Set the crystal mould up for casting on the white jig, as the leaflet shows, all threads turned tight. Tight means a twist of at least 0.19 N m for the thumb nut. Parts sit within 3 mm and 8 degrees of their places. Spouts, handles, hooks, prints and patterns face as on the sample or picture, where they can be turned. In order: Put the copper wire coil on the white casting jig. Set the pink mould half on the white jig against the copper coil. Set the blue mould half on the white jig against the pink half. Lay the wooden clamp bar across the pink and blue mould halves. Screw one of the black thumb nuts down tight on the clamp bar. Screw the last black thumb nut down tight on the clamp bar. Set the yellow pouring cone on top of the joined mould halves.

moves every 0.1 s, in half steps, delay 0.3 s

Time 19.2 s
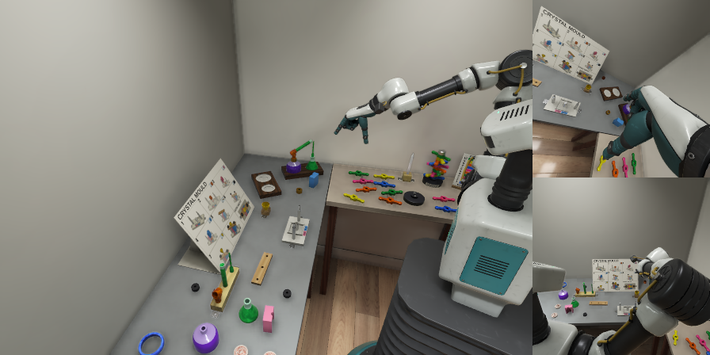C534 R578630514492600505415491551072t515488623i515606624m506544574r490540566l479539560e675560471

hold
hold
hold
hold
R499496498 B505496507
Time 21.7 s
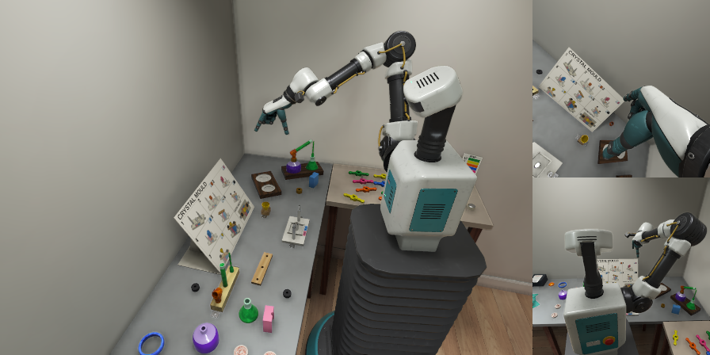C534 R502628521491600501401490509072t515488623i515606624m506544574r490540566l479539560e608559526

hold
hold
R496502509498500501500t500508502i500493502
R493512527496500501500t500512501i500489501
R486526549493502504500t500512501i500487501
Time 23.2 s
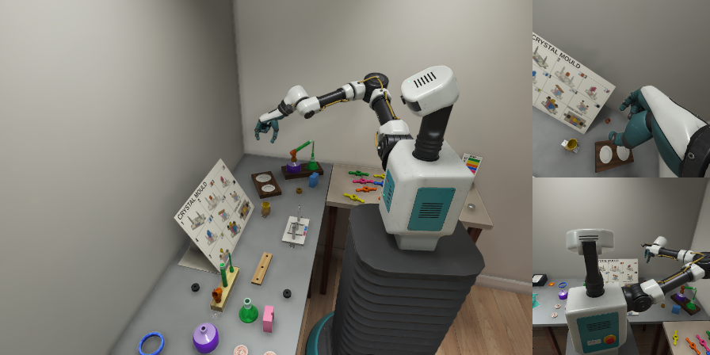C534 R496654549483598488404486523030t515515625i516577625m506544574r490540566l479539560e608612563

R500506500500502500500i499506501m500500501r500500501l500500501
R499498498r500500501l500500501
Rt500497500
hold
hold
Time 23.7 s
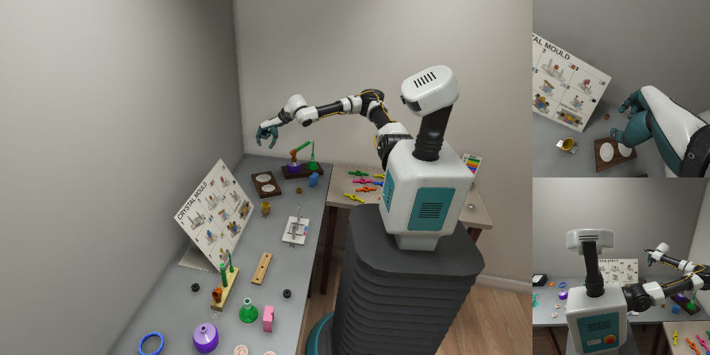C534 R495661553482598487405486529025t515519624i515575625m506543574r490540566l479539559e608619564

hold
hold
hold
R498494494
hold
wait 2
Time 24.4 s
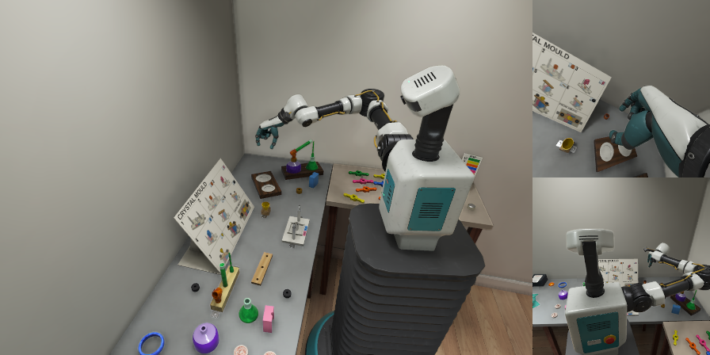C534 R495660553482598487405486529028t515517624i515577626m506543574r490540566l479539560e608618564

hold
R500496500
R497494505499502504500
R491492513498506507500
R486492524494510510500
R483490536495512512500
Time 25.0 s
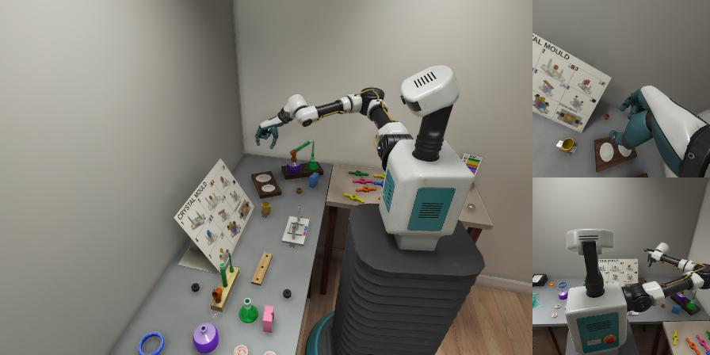C534 R495660554481597487405486529028t515517624i515577626m506543574r490540566l479539560e608620564

R481490546492516517500
R480492555491520519500
R479498561489522522500e494578500
R479504568489524522500e490580494
R480512572485528523500
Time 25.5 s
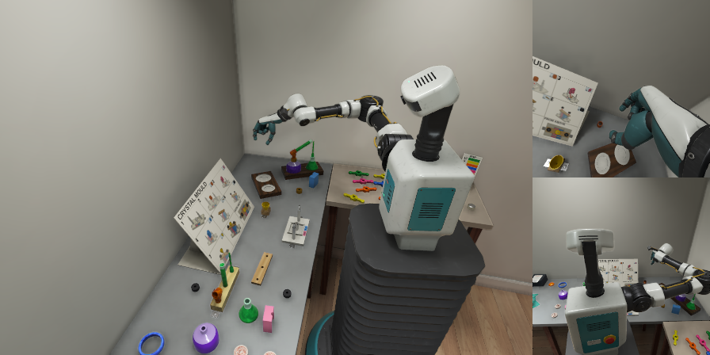C534 R490658564468593484412477542028t515517624i515577626m506543574r490540566l479539560e608630564

R480526574485528521500
R482534571484530519500
R482550565482530517500
R482560557481530515500
R479572547481530513500
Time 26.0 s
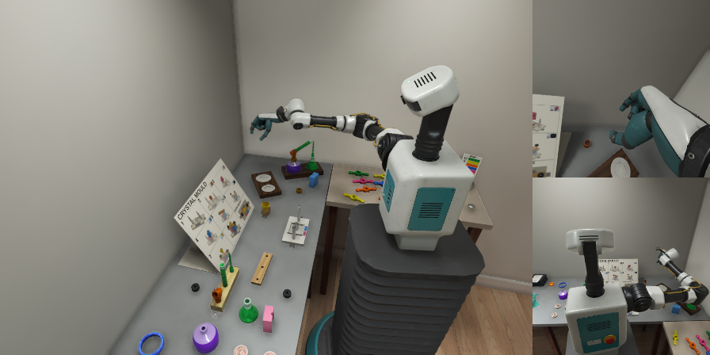C534 R485662581449584483428469562028t515517624i515577626m506543574r490540566l479539560e606646562

R478582533480528511500
R476590517482524509500
R471594501481522505500
R469596485482520503500
R466592472482518501500
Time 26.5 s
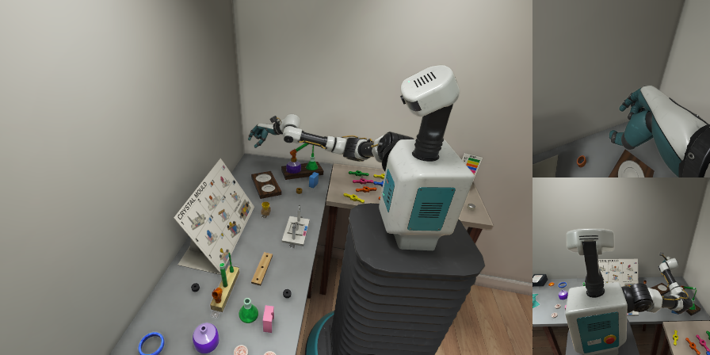C534 R479680594436575483449475583028t515517624i515577626m506543574r490540566l479539560e597669553

R465588462484514500500
R465578455485512500500
R468574449487508497500
R469562446489506497500
R471550448491504498500
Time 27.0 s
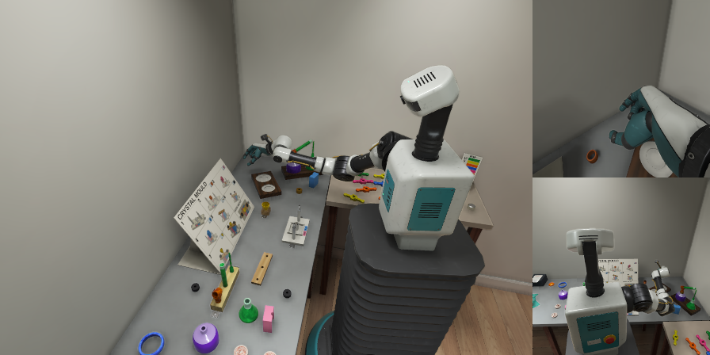C534 R469707587432571481464490593028t515517624i515577626m506543574r490540566l479539560e581686534

R477540454493504498500
R482528463495502497500
R488518472496502499500
R493508483498500499500
hold
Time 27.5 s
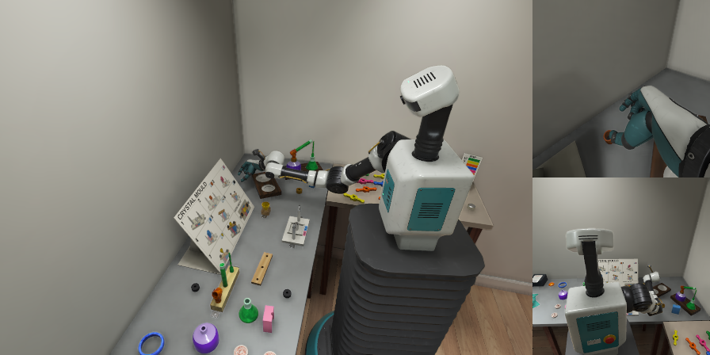C534 R462720575433571478467498594028t515517624i515577626m506543574r490540566l479539560e573691523

R501496498500500500500
hold
hold
hold
hold
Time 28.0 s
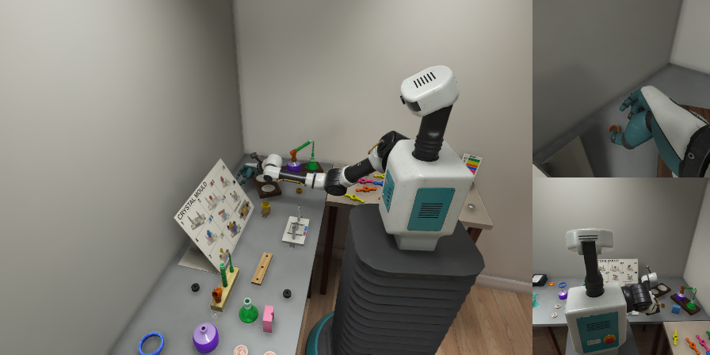C534 R461722574433571477467500595028t515517624i515577626m506543574r490540566l479539560e572691522

hold
R504494499
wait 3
R498504494t500501500i500498500
R496516493t500506499i500494499m500500499r500500499l500500499
R491534490t500503500i500497500m500500501r499500500l501500500
R487544489500500500500t500504500i500496500m500500499
R487546489t500498500i500501500m500500501r500500501l500500501
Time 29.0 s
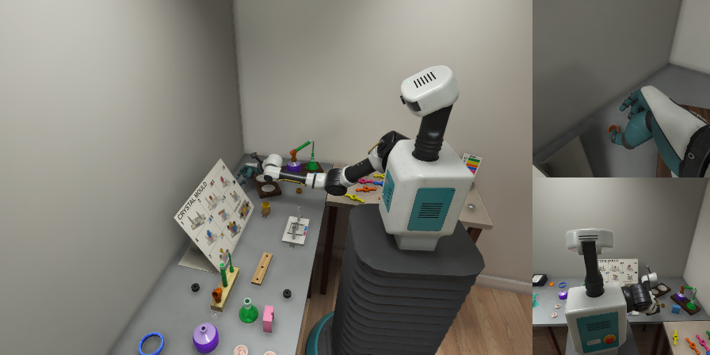C534 R461723573433571477467500595027t515518624i515576626m506543574r490540566l479539560e572692521

R487536491t500504500i500495500
R490526492i500495500
R492518494t500505501
R497508497i500495500
R501500498t500504500i500496500
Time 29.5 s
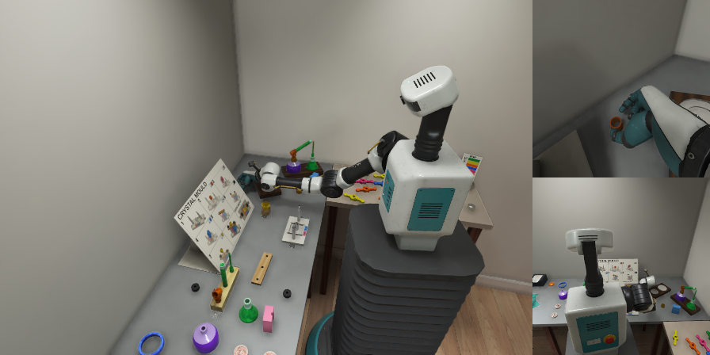C534 R457734571433571477467500594020t515522624i515571626m506543574r490540566l478539560e565690517

Rt500503499i500497499
R503494497t500507498i501493498m500500498r500500498l501500499
R503484497t500511497i501489497m500500497r500500497l501500497
R507470496500502500500t500512497i501489497m500500497r500500497
R528454490499508496500t501511497m500500497r500500497l501500497
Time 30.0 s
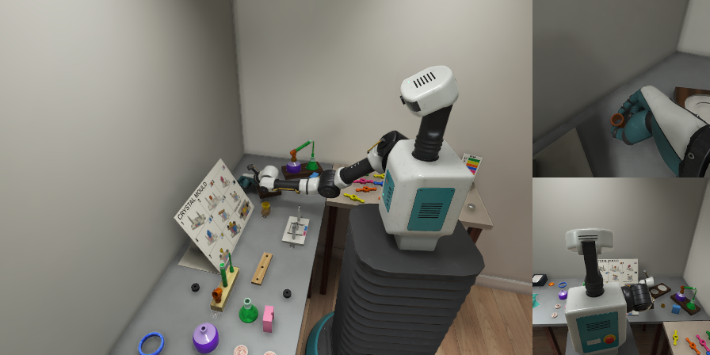C534 R456736571433571477467500595013t515526624i515566625m506543575r490540566l478539560e564689516

R550444485498514494500m500500497r500500497l501500497
R565438479500516492500i502489497m500500497r500500497
R566436476500518492500m500500497r500500497l500500498
R562438477500518492500m500500497r500500497l500500498
R555444481498516492500
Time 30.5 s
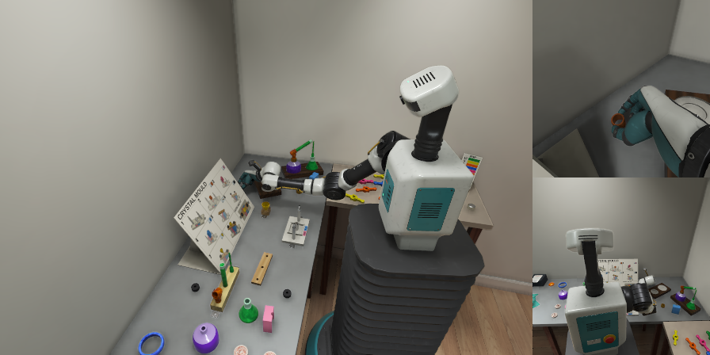C534 R463728569434573481474501597012t515527624i515565625m506543570r490540562l479539555e576695518

R541458485498510494500t501510498m500500497r500501498l500501498
R528470490499506496500
R517484493499504498500
R507490496m500501498r499501499l500501499
hold
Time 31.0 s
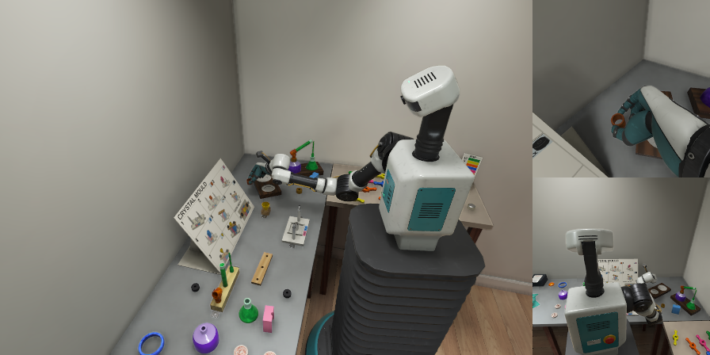C534 R476715565436576489487503599012t515527624i516565625m506544566r491540558l479540553e585698520

hold
Rr500501499l500501499
hold
B497504500
B492512500
B487522500
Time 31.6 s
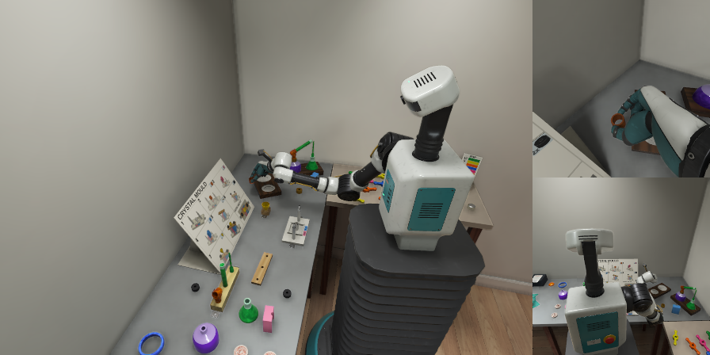C534 R478714565437577490488504599013t515527624i516565625m506545563r490542556l478542551e586698521

B482530499
B478537499
R503494495 B474543499
B472546499
B470548499
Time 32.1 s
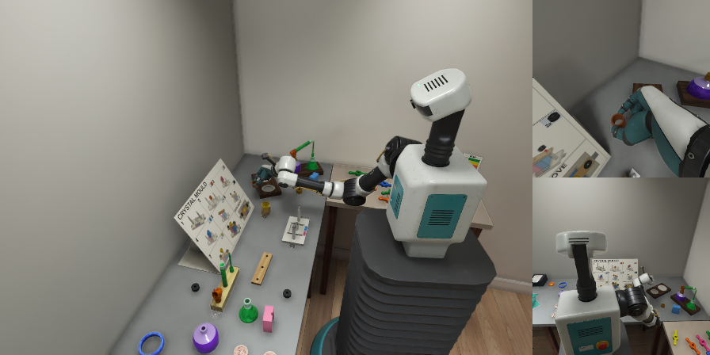C534 R485714552437577490489504599013t515527624i516565625m506545563r490542556l478542551e593698507

B470549499
B471548500
B473544500
Rt502511497r500501500 B475540499
B478535499
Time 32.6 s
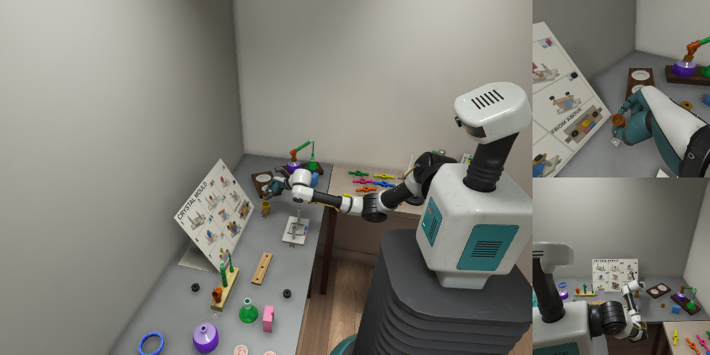C534 R499713525437577490489503599013t515527624i516565625m506545563r490542556l478542551e606698481

B483527499
B489519500
B494510500
hold
hold
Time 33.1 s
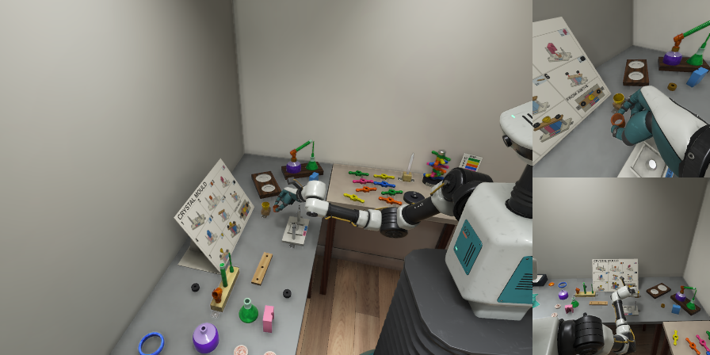C534 R508713508437577491489503599012t516527624i516565625m506545563r490543556l478542551e615698465

hold
hold
hold
hold
hold
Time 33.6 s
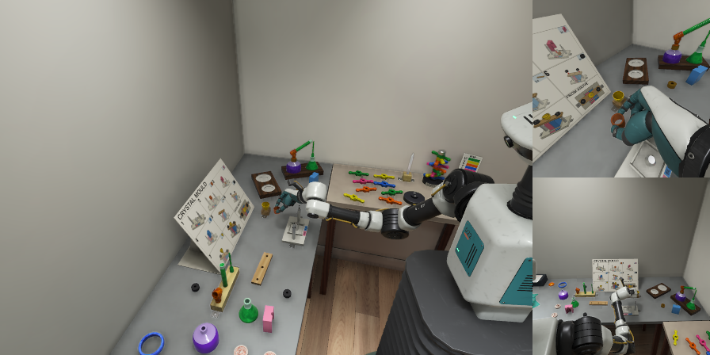C534 R508714508437577490489504599012t516527624i516565625m506545563r490543556l478542551e616698462

hold
hold
hold
R509486495501504502500
R518478491501508502500
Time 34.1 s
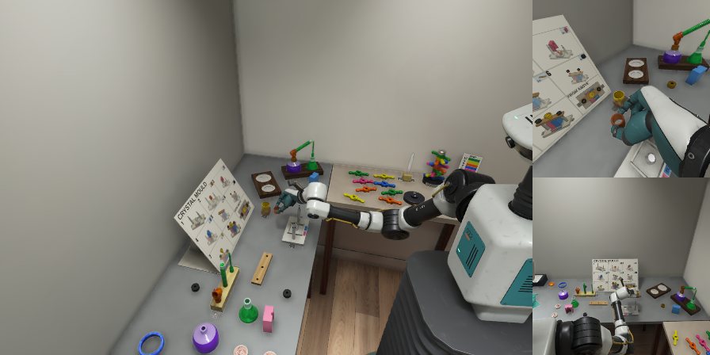C534 R508714507437577490489504599012t516527624i516565625m506545563r490543556l478542551e616698462

R537480484503518503500
R554490477503526505500
R565502472505532509500
R565510472505534509500
R561526473504532507500
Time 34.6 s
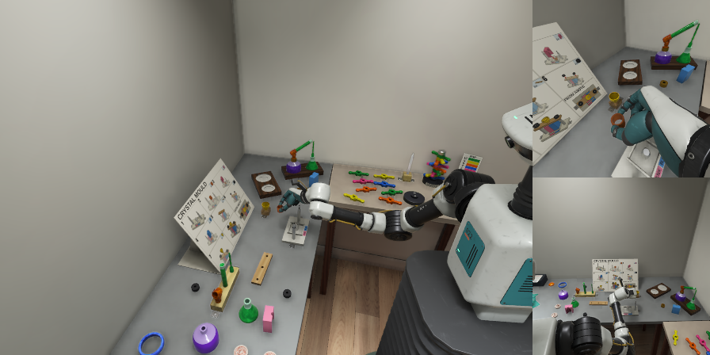C534 R515711505434575499501502600012t516527624i516565625m506545563r490543556l478542551e621701460

R552538478502528506500
R533540485501518504500
R516534491
R503520497
R501510498500500500500
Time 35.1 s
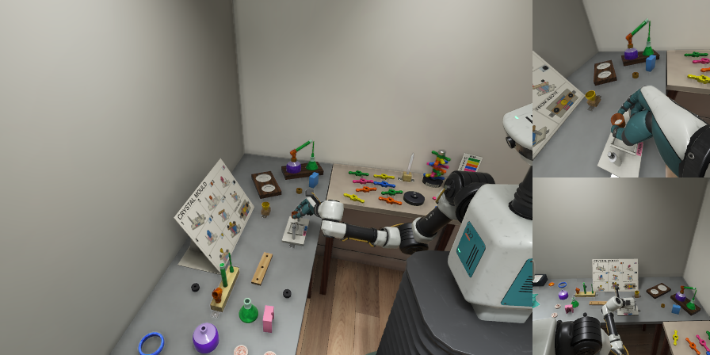C534 R529718500432571518526500597012t516527624i516565625m506545563r490543556l478542551e630707450

hold
hold
hold
hold
hold
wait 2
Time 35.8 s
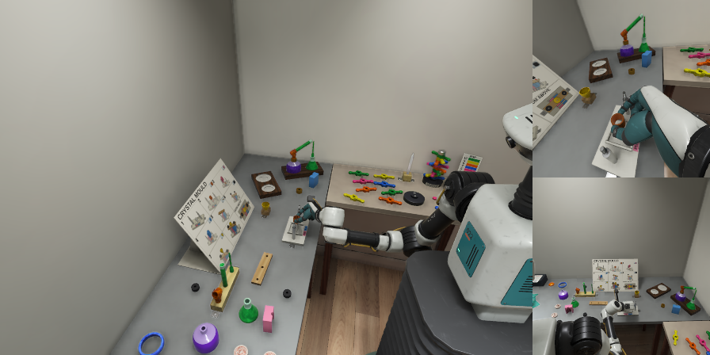C534 R529721500432571518526500597012t516527624i516565625m506545563r490543556l478542551e631707449

R499504498502500501500
R499516498504500501500
R501534498
R501542498t500510498
R501538498
R501528498
R501520498
R501516498
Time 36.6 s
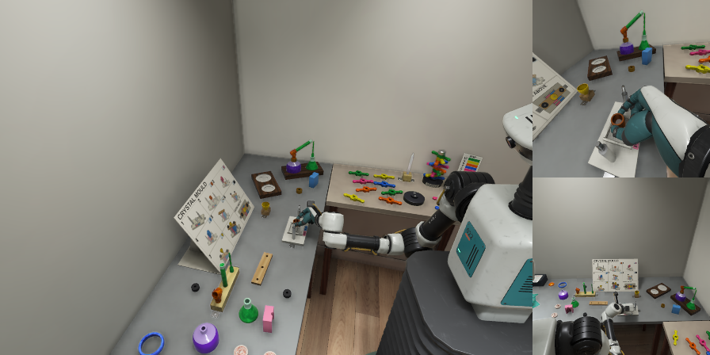C534 R529728500432570520526499597012t516527624i516565625m506545563r490543556l478542551e632708447

hold
hold
hold
R500498500t500505499i500494499
Rt499500500i500499500
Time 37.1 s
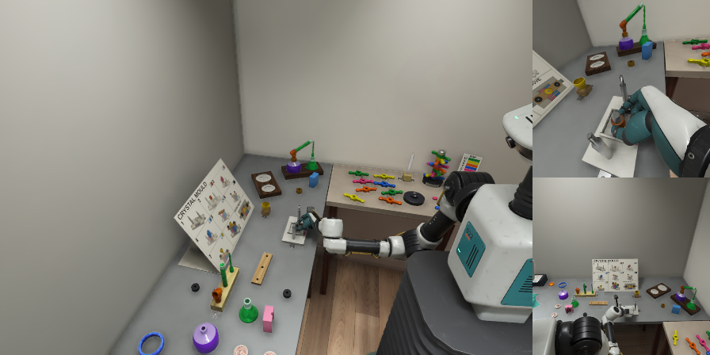C534 R529733500431570520526499597013t516527624i516565625m506545563r490543556l478542551e633708445

Rt500498500i500502500
R501496498t500496500i501504500
R505484497t500496500i500504500
R513470494t500499500i500501500m500500501r500500501l500500501
R528446488501502498500t500489500i500512500m500499505r500500503l500498504
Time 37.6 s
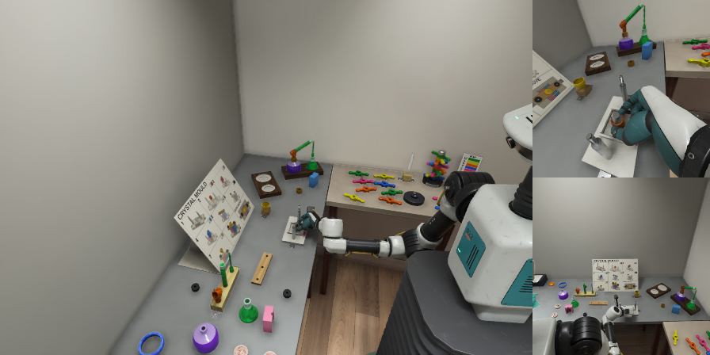C534 R529733500431570520526499597015t516526624i515566625m506545563r490543556l478542551e633708446

R543428484503504495500t500482500i500519500m500498507r500499503l501497504
R555426481506508490500m500499507r500498506l500499504
R559438480507508486500m500500506r500499504l500500502
R549458483505508486500m500501504r500500504l500500502
R534474489503506489500r500500502
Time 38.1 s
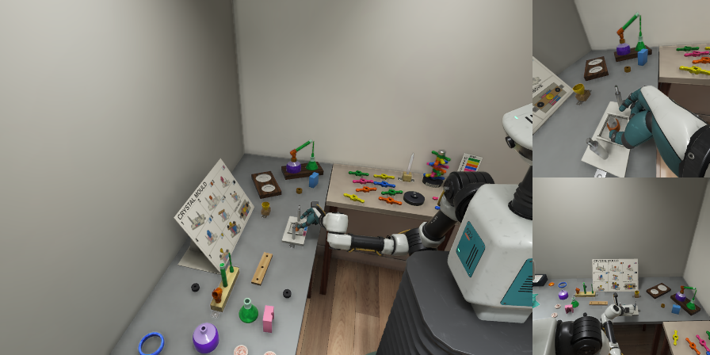C534 R536722498434572522528497596038t516510625i515584626m506543569r490542559l478539554e638708447

R519488493502504493500m500500501r500500502l501500502
R507492496m500500501r500500502
R501496498r500500502l500500502
Rr500499501
Rl500500501
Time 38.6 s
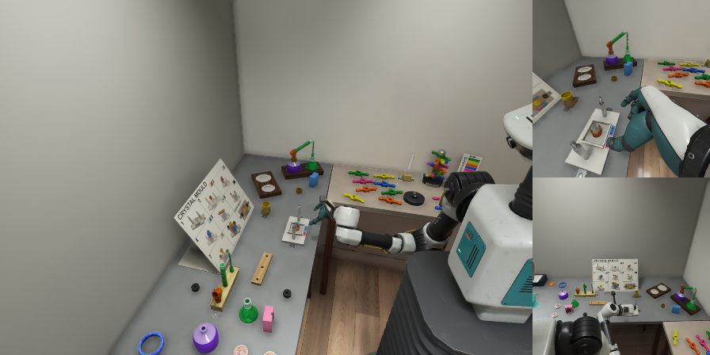C534 R546715495441576527532491594046t516505624i515588625m506544574r490541564l478539557e640708446

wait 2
B501503503
B504512511
B509524522
B514536533
B517547542
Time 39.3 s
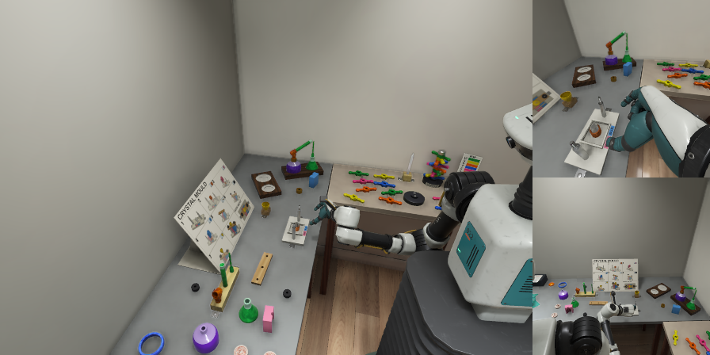C534 R546715495442576527532491594046t516505624i515588625m506544574r490540566l478540559e640708446

B519555549
B520559552
B520559553
B519557552
B518553548
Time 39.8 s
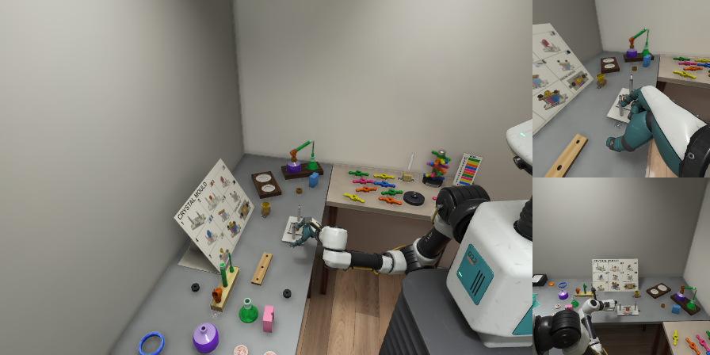C534 R522714461439576519520491598046t516505624i515588625m506544574r490540566l478540559e622709424

B516544541
B512534531
B508522520
B504510509
hold
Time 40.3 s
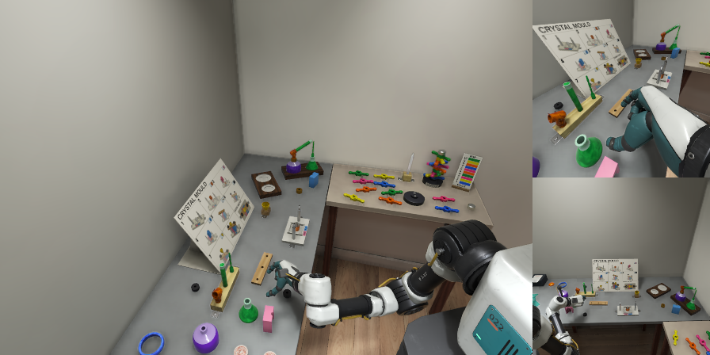C534 R496714406436576507500490600046t516505624i515588625m506544574r490540566l478540559e600708389

hold
hold
hold
hold
hold
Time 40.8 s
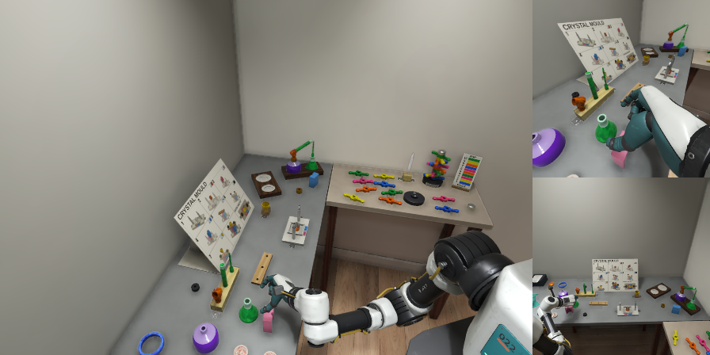C534 R494715400436576506498491600046t516505624i515588625m506544574r490540566l478540559e599708386

hold
hold
R503498495501502496500
R505498488502506491500
R507500481504512484500
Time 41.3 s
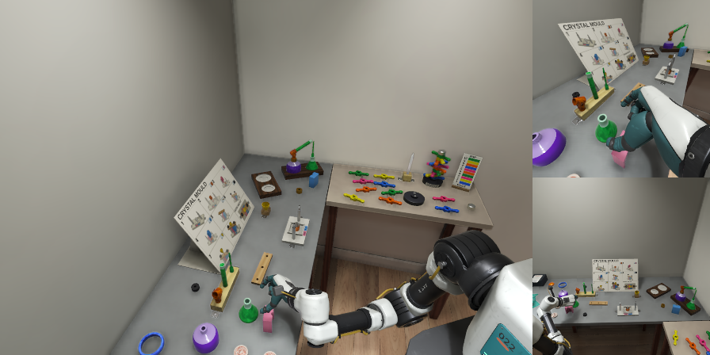C534 R494714399436576506498491600046t516505624i515588625m506544574r490540566l478540559e599708385

R508502475506516478500
R511506472507516473500
R511506472507518473500
R512504474507518473500
R510504475506516476500
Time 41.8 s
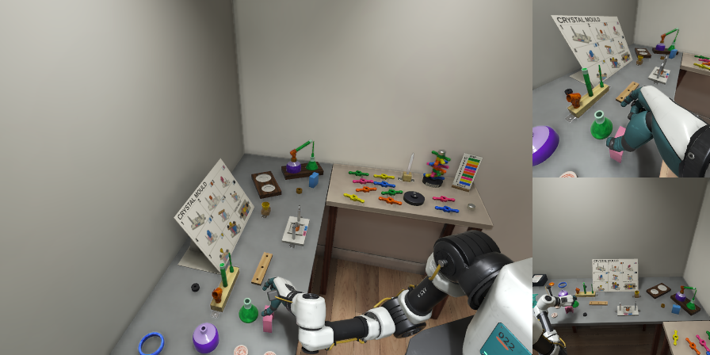C534 R496716396447584513505487599046t516505624i515588625m506544574r490540566l478540559e592710373

R509502479506512482500
R507500486503508489500
R504498493500504494500
hold
hold
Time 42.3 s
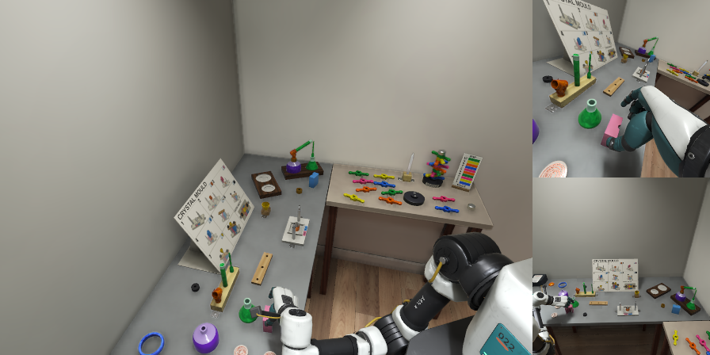C534 R499718390467591524515480597046t516505624i515588625m506544574r490540566l478540559e584709362

R502498499502500499500
hold
hold
R501496498
R500500500t500502500i500497500
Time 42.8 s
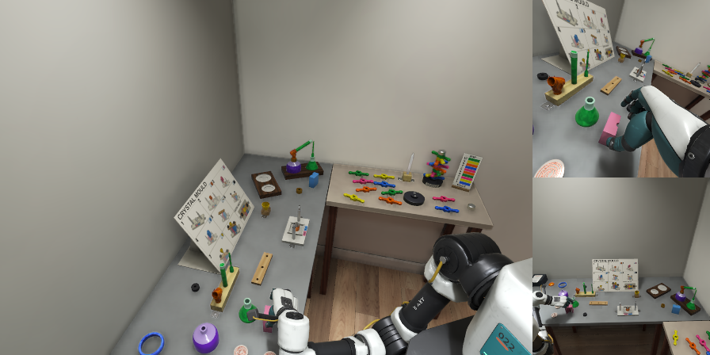C534 R500718390470592525516479597046t516505624i515588625m506544574r490540566l478540559e584709362

R499510502t500507500i500493500m500500499r500500499
R497522505t500502500i500498500m499500500r499500500
R495532505t500508500i500493500m500500499r500500499l501500499
R495534503t499504500m500500501r500500501l500499501
R497528503
R498518501t500503500i500496500l500500501
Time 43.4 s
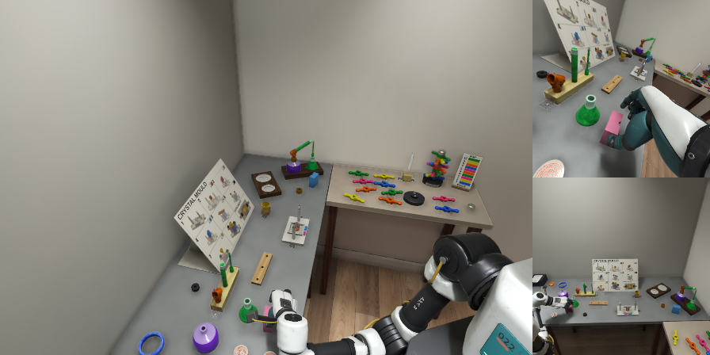C534 R499723391470592525516479596039t516509624i515583625m506544574r490540565l479540559e585709363

R500508500t500501500i500498500
Rt500506499i500493499m500500498r500500498l501500499
Rt501512499i501487499m500500497r500500497l501500497
R501490498500498500500t501514498i501486498m500500497r500500497
R501478498500496500500t500515498i501484498m500500497r500500497l501500497
